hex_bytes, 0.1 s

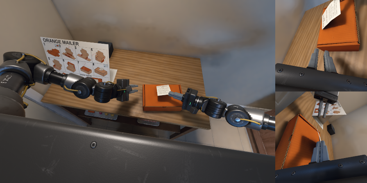R 184 539 292, -82 27 50, -7 -93 37, 0. L -12 549 334, 66 59 46, -4 64 -77, 16. Base. Head 8 60. Camera 1482, 0 87 50, 100 0 0

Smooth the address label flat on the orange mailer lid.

8037A17CE80C7FD804FFF8797D088874A79D772D9D800800800800800
